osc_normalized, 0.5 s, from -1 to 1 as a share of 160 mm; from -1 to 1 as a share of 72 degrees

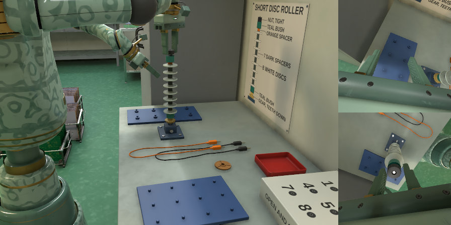R 518 44 327, 1 0 -100, -85 -52 0, 37. L 514 256 195, 72 2 -69, 3 -100 1, 63. Base. Camera 211 -945 501, 27 89 -37, 96 -29 0

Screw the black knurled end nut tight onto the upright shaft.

[-0.004, 0.001, 0.000, -0.004, 0.004, 0.773, 0.32, 0.000, 0.000, 0.000, 0.000, 0.000, 0.000, -0.14, 0.000, 0.000, 0.000]
